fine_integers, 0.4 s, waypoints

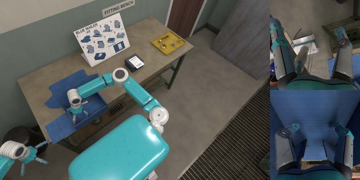R 444 65 864, -1 21 -98, -70 69 16, 100, tips 0 -56 123, 55 0 123, 0 57 123, -56 0 123. L 344 370 885, -1 4 -100, 88 47 1, 126, tips 0 73 123, 95 0 110, 0 -72 124, -94 0 110. Base. Camera -71 19 1820, 39 -35 -85, -63 -78 3
44405,6497,86361,-11580,28219,3093,10003,0,-5611,12302,5491,0,12334,0,5732,12345,-5641,0,12295,34446,37026,88460,-16036,-26670,-395,12610,0,7317,12300,9517,0,10956,0,-7245,12368,-9411,0,11020,0,0,0

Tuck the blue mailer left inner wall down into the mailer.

44419,6426,85069,-11518,28048,3325,9813,0,-5610,12321,6091,0,12334,0,5585,12339,-5687,0,12288,32288,37761,86197,-14805,-27818,-180,10581,0,5812,12319,9626,0,10869,0,-6060,12263,-9604,0,10794,0,0,-1
